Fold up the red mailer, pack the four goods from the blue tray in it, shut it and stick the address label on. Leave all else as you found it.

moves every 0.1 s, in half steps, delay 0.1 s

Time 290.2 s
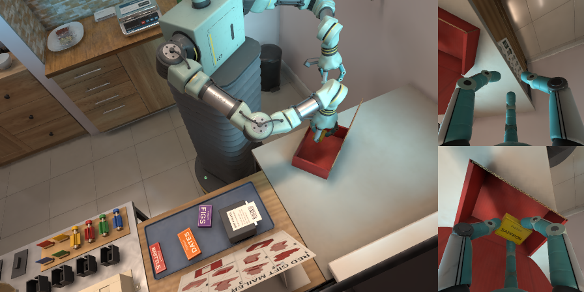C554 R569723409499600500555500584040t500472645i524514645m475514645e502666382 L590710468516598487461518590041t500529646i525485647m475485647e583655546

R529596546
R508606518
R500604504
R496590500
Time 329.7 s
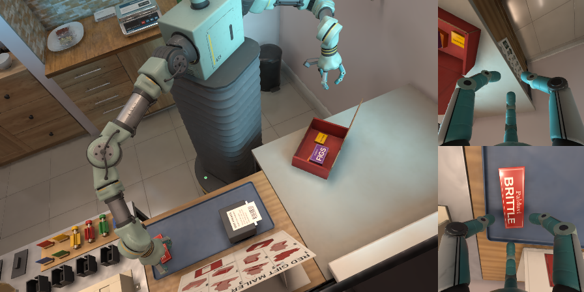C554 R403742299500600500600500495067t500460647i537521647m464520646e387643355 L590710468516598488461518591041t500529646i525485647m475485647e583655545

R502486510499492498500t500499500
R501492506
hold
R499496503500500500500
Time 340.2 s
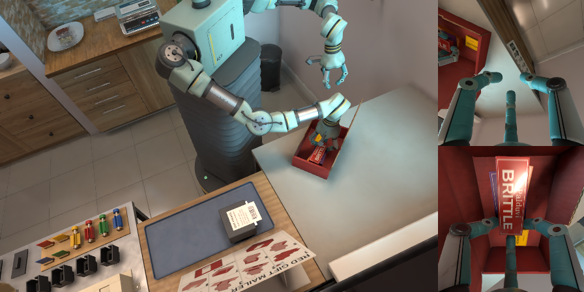C554 R574738405500600500455500589037t500468645i525518645m485508641e503678397 L590705462510598481468522592034t500526646i522487646m479487646e585654543

R496490502t500496501i505501501m487508504 L498450440484524513500t500500501i501500501m499500501
R496476500m489506503 L504452439482524514500t500498499i497502499m503502499
R495454498t500501501i501500501m494504502 L513456440482524514500t500501501i502499501m498499501
R485420485503510501500t500502500i497498500m501499500 L526462439482524514500t500497499i497502499m503502499
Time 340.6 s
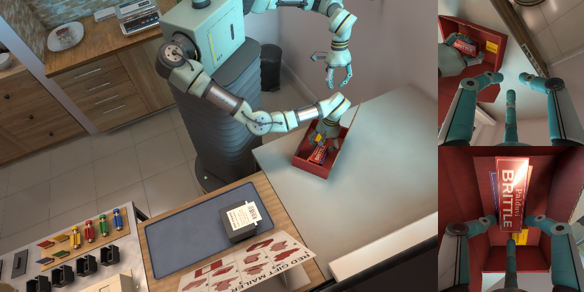C554 R574737406500600500455500590055t500463646i531518646m472516645e504678397 L590698452500596472478527594031t500524646i520488646m480489646e586653538

R470390472510522502500i498498501m502499501 L537468440481524512500t500501501i502499501m499499501
R445378443517542504500t500504499i495497499m505497499 L549478446483524512500i501500501m499499501
R423380422524560505500t500512497i486492495m513492496 L557486451485522511500t500501501i501499501m498499501
R406386404527572506500t500504501i497498500m502499501 L562492458485520511500
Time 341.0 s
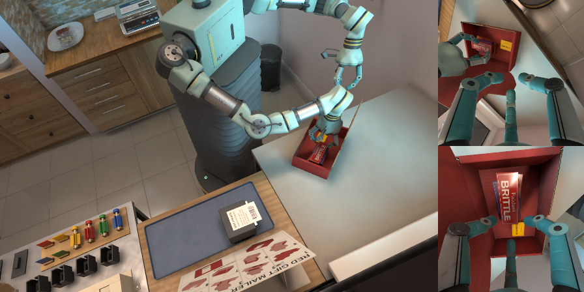C554 R571723402500600503464497593051t500465646i529517647m472516646e502675390 L595693443489593464488535593031t500524647i521488646m481489646e587653531

R398390396531578506500t500502501i498499501m501499501 L564496461487518510500
R395392393532582508500t500501502m498501503 L559502466488516507500
R399394393534584507500t500502500i498499500m503498500 L549508468490514507500
R423404394536590508500t500511496i486492494m515492494 L536516471491510504500
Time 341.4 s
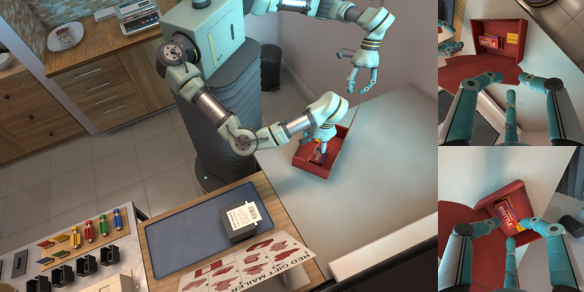C554 R557707387502598518502482598040t500471646i524514646m476513646e488668369 L604692436479589459495541591031t500524647i521488647m480488647e588654523

R456420393538594507500t500502500i499499500m502499499 L521522473494506502500
R505444395538598507500t500505499i495497499m506497498 L507526477496504502500
R545468402538600507500t500498502i505503503m494503503e508476494 L498528479
R575492417535594506500t500502500i497498500m503499500 L493530483
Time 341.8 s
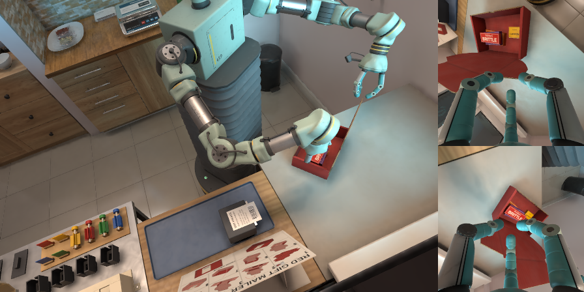C554 R549694371511594533548466581027t500477645i518510645m483510644e475659355 L609695431475587457499544590031t500524647i521488647m480488647e588656517

R584514437531582506500t500498501i503502502m496503502 L491532484
R572538469521558504500t500499501 L489532485
R551554497512536502500 L489532485
R535566520 L487530484
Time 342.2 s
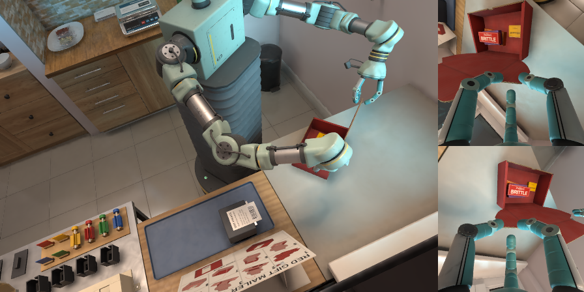C554 R561694360525588541579457544029t500476646i519511646m481511646e480658358 L608701429474587457499544590031t500524647i521488647m480488647e587659514

R525568528 L485530485
R516552526 L488522488
hold
hold
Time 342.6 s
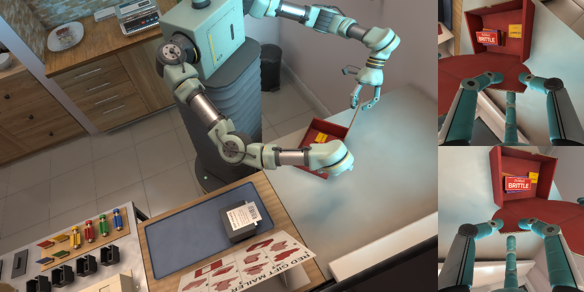C554 R566704363528587541582456537032t500476647i520512647m480512646e483663362 L607706426474586457499544590031t500524647i521488647m480488647e585662512

hold
hold
L496496502
hold
hold
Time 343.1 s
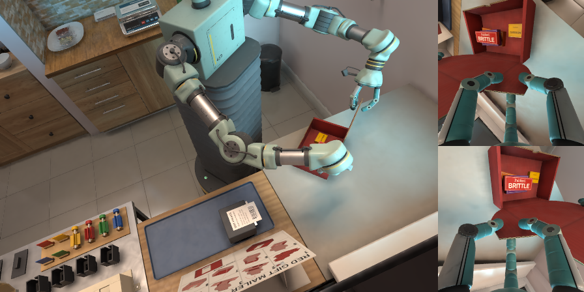C554 R567706364528587541582456537032t500476647i520512647m480512646e484664363 L607706426474587457499544590031t500524647i521488647m480488647e585662512

hold
R499496503
hold
hold
L499496503
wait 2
Rt500505500i496497500m504497500 L496496502t500494500i496503500m504502500
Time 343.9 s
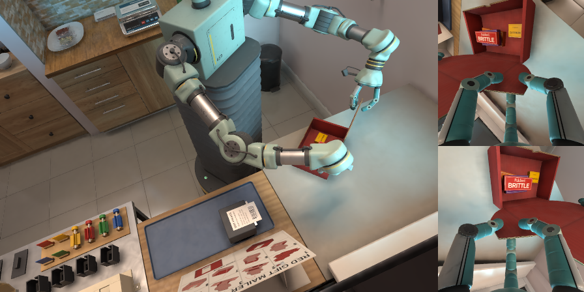C554 R567706364528587541582456537032t500476647i520512647m480512646e484664363 L607706426474587457499544590031t500524647i521488647m480488647e585662512

hold
Rt500505500i495497500 Lt500494500i496503500m504503500
Rt500505500i495497500m504498500 Lt500494500i495502500m504503500
Rt500505500i495498500m504498500 Lt500494500i495502500m504503500
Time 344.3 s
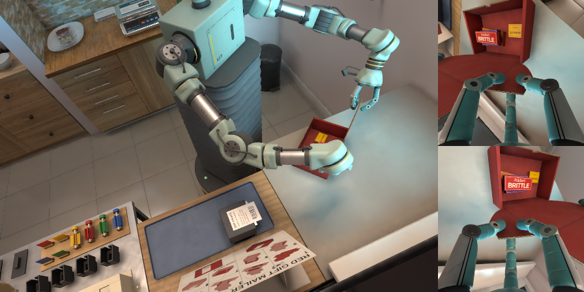C554 R567706364528587541582456537023t500481647i517509647m483510646e484664363 L607706426474587457499544590022t500518647i517490647m483490647e585662512

Rt500505500i495497500m504498500 Lt500494500i495502500m505502500
Rt500505500i495497500m504497500 Lt500494500i495503500m505502500
Rt500505500i495497500m504497500 Lt500494500i495503500m505502500
Rt500505500i495497500m504497500 Lt500494500i495503500m505503500
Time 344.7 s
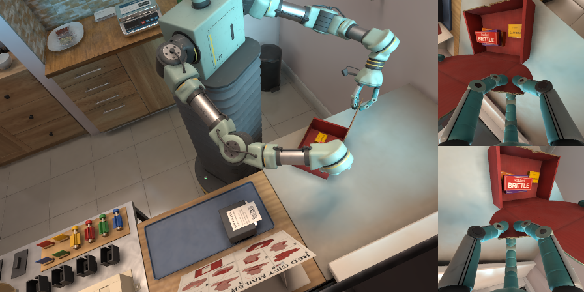C554 R567706364528587541582456537011t500487647i511506647m487507647e484664363 L607706426474587457499544590010t500511647i512493647m488493647e585662512

Rt500505500i495497500m505498500 Lt500495500i495503500m500501500
Rt500506500i495497500m501500500 Lt500496499i495503500m500500499
R496498502t500506497i492496495m507496496 Lt500493496i494504496m509505495
Rt500515490i480489485m520489486 Lt500483490i482511486m522513486
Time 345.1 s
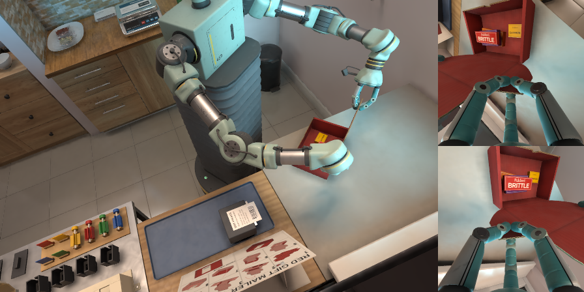C554 R567706364528587541582456537004t500491648i507504648m490506648e484664363 L607706426474587457499544590003t500507648i507495648m488493648e585662512

Rt500523483i471483473m530483475 Lt500475482i472517474m532519475
R492498506499512498500t500525481i469482470m532482471 L492496501499488498500t500473480i470518471m533520471e494514507
R484498513498532494500i470483471m531482472 L479498507498468494500
R474498525496552491500t500524483m531482473 L467498510494446492500
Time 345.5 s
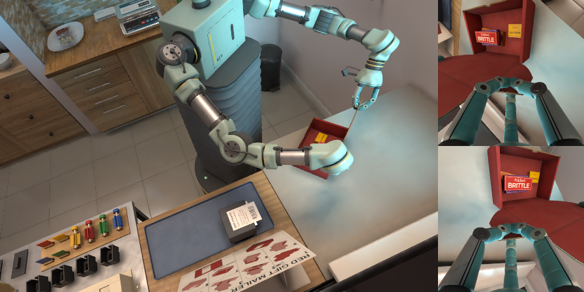C554 R567706364528587540582456536000t500494645i505503646m491505646e483664363 L607707426475587457498544590000t500505646i505496646m491494646e585662512

R467498534495566489500t500523483i470483472 L455498513493432490500i471518473
R467500539494574487500 L451500513492426491500
R470502541496578486500e425560504 L449502509490422491500
R475504543498580486500e443558514 L449504503488420492500t500474481
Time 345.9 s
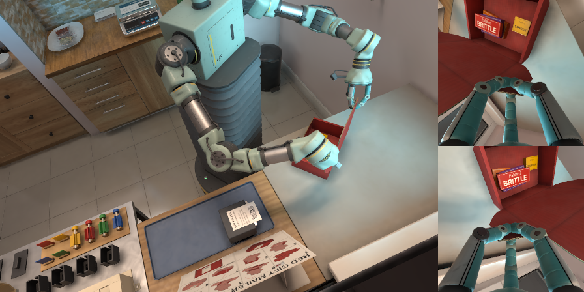C554 R564707367543587526588453511000t500494645i505502646m492505646e470672359 L602707428494586450473547584000t500505646i506497646m491494646e583667523

R479506546501580487500e461558526 L449506498487420495500
R483506547503580486500 L449506494486420497500e474550490
R486508548503580486500 L450508491486420497500e469558470
R488508547505580487500 L451508488485420500500
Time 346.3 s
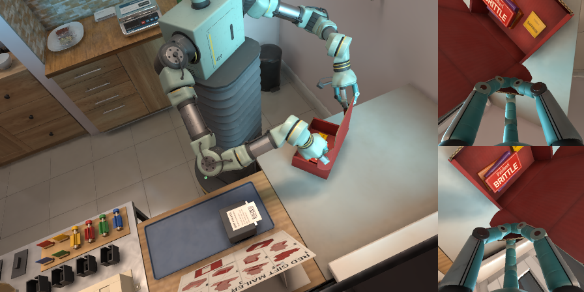C554 R560708373555583504581447475000t500494645i505502646m491504646e462681362 L596708429520583448443553563000t500504646i505496646m491494646e580672528

R491510545507580486500 L455510487483420501500
R495510544511580486500 L458510483482420504500
R499510542513578485500 L462510482481420506500
R501510541515578485500 L463510481482422508500
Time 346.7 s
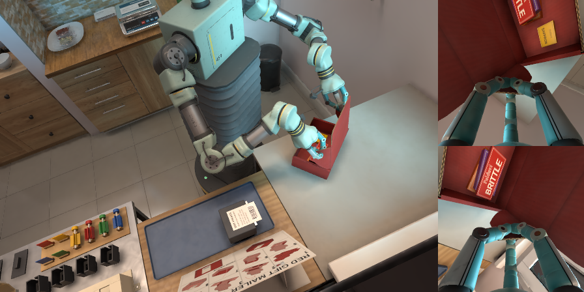C554 R559709378558579482560443443000t500494645i505503646m491505646e463690370 L590709427541579454423557529000t500504646i505496645m491494646e575681521

R502510540517578484500 L464510478480422509500
R494518537510564478500 L462518488478436499500
R478530534495540469500 L459530505474462481500e447552493
R463546536481512460500 L452546519473488464500e465538544
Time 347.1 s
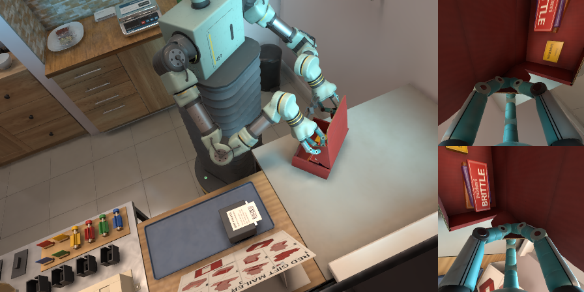C554 R559710382554576464526445421000t500494645i505503646m492505646e468698384 L587710425555576466417555490000t500504646i505496646m491494646e566691510

R457558532465500459500 L452558525478500450500e473528562
R457564525457494457500 L457564527480506443500e473524562
R460570519455492456500 L464570527480508439500e469524555
R468562516460492463500 L472562521483506446500e472520541
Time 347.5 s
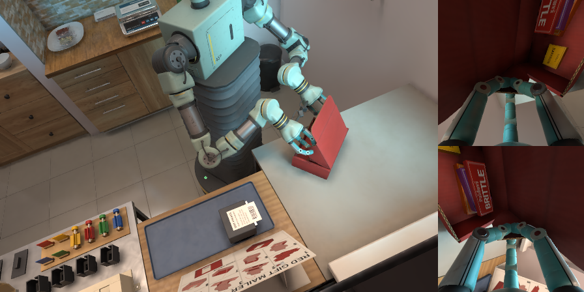C554 R553717386569557455508432427000t500494645i505502646m492505646e453703383 L581717429570557456430567477000t500504646i505496646m492494646e562695520

R479544511472494475500 L480542515488506464500e482514523
L490522507
R495510504494498496500
hold
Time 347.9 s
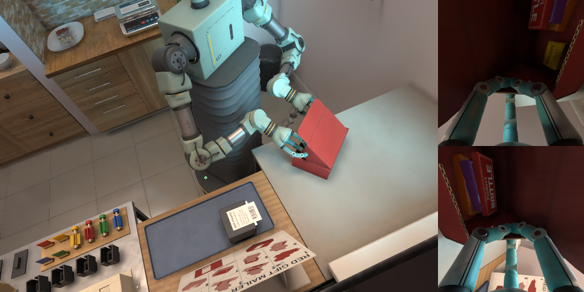C554 R550723388578536449498420440000t500494645i505502646m492505646e443705382 L578723432579536450446580472000t500504646i505496646m492494646e559698525

hold
hold
L496500502t500486492i484510488m518511488
R498500501 Lt500499500i499500500m501500500
Lt500501500i501499500m499499500
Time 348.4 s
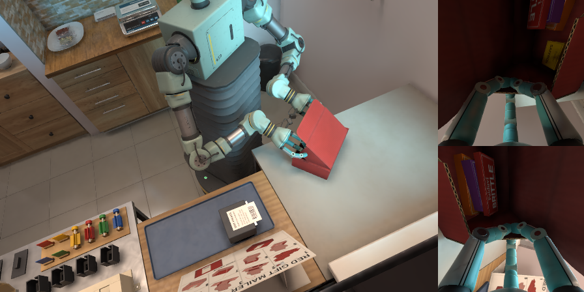C554 R550724388579535449498420440000t500494645i505502646m492505646e443705383 L578724432579535450447580472000t500505646i505496646m492494646e559698525

L496498502t500503500i502499500m498499500
L496498502t500504499i502499499m498500499
Lt500509499i506497499m494498499
L496496502t500509500i507496500m492497499
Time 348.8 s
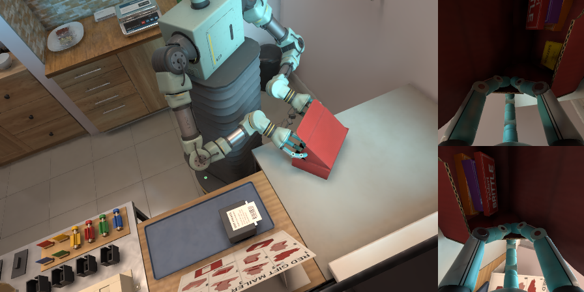C554 R550724388579535449498420440000t500494645i505502646m492505646e443705383 L577724432579536450447580473005t500508647i508495646m489491647e558698525

L496496502t500507500i506497501m494498500
Lm499500500
Lt500502500m502502500
Lm502502500
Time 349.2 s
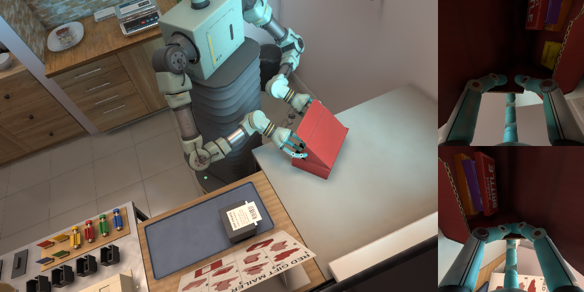C554 R550724388579535449498420440000t500494645i505502646m492505646e443705383 L577724432579536450447580473020t500517646i514491646m482489646e558698525

hold
Li501500500
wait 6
L478486519
L462472538t500505500i504497500m496497500
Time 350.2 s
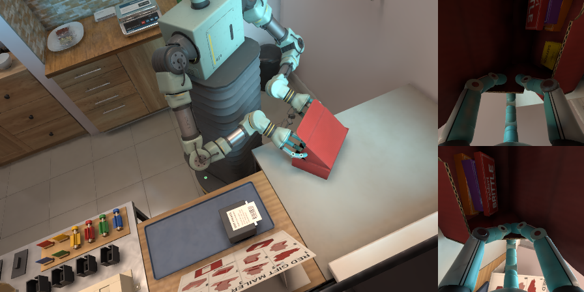C554 R550724388579535449498420441000t500494645i505502646m492505646e443705383 L577724432579536450447580473020t500518646i516491646m484491646e558698525

L463454564499500503500t500513500i512493500m489493500e492498552
L485440576499502507500t500504500i504498500m496498500e512476569
L518428566498508520500t500508500i508495500m492496500e545442572
L550422544497514534500t500513500i512493500m488493500e574408570
